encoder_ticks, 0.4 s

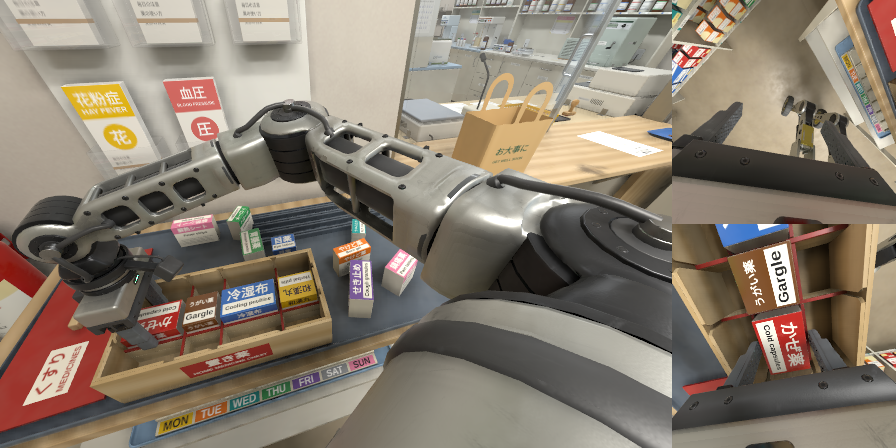R joints 91 9 -103 79 -86 78 9, 465 4 72, 0 0 -100, -87 49 0, 66. L joints -2 87 19 131 99 -104 52, 289 350 196, 0 0 -100, 17 -99 0, 110. Torso joints 384. Base. Head -46 41. Camera 99 -61 466, 53 -55 -65, -72 -69 0
3086,2154,878,2948,1065,2936,2147,66,2028,3042,2259,3539,3176,859,2636,110,384,0,0,2048,1524,2511

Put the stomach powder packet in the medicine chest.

3098,2156,885,2954,1073,2948,2151,66,2028,3041,2260,3540,3176,858,2636,110,384,0,0,2048,1524,2511
